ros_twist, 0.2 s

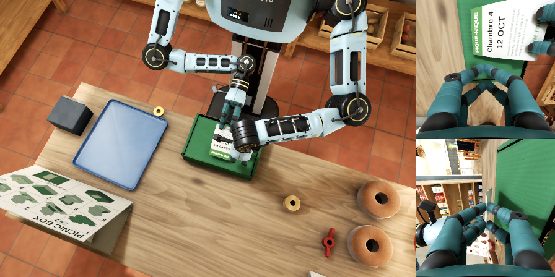R 387 22 1017, 94 2 -34, -34 -1 -94, 0, tips 18 -4 130, 19 7 131, -19 6 130, -19 -6 130. L 458 98 1013, -9 0 -100, -100 -3 9, 0, tips 18 3 131, 19 -7 131, -19 -4 131, -19 7 131. Base. Camera 762 126 1960, -31 -15 -94, -35 94 -3

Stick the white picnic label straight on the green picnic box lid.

right_twist: {linear: {x: 0.002, y: 0.000, z: 0.000}, angular: {x: 0.00, y: 0.00, z: 0.00}}
right_gripper: {position: 0.000}
right_thumb: {thumb_x: 0.000, thumb_y: 0.000, thumb_z: 0.000}
right_index: {index_x: 0.000, index_y: 0.000, index_z: 0.000}
right_middle: {middle_x: 0.000, middle_y: 0.000, middle_z: 0.000}
right_ring: {ring_x: 0.000, ring_y: 0.000, ring_z: 0.000}
left_twist: {linear: {x: 0.000, y: 0.000, z: 0.000}, angular: {x: 0.00, y: 0.00, z: 0.00}}
left_gripper: {position: 0.000}
left_thumb: {thumb_x: 0.000, thumb_y: -0.005, thumb_z: -0.002}
left_index: {index_x: 0.000, index_y: 0.006, index_z: -0.006}
left_middle: {middle_x: 0.000, middle_y: 0.000, middle_z: 0.000}
left_ring: {ring_x: 0.000, ring_y: -0.007, ring_z: -0.002}
cmd_vel: {linear: {x: 0.000, y: 0.000}, angular: {z: 0.00}}
